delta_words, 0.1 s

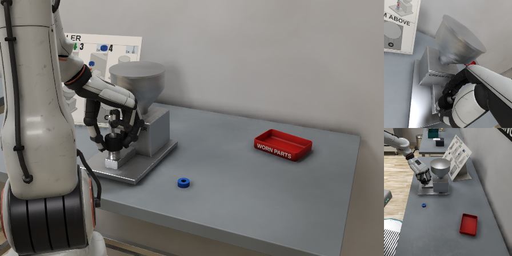R -195 479 1001, 0 100 -1, 84 0 54, 36, tips 21 38 176, 33 95 177, 9 96 177, -14 61 80, -31 59 72. Base. Camera 566, 0 40 92, 100 -1 0

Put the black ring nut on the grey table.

R up 1 away 1 cw 16 close 15t501509499i499496499m500495499r500500500l501500500 B500500500
